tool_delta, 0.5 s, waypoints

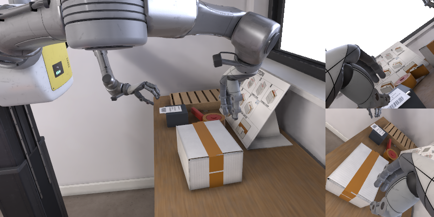R 168 283 617, 1 100 -9, -10 9 99, 30, tips 15 28 134, 25 73 135, 7 74 136, -11 74 131. L -82 426 1157, 72 66 -20, -63 75 21, 31, tips 15 -26 135, 25 -74 136, 7 -74 135, -11 -75 131. Base. Camera 1365, -3 38 92, 100 9 0

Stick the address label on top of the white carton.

R501500500500500500501t500500500i500500500m500500500r500500500 L508543517506472473501t500500500i500501500r499500500 B500500500
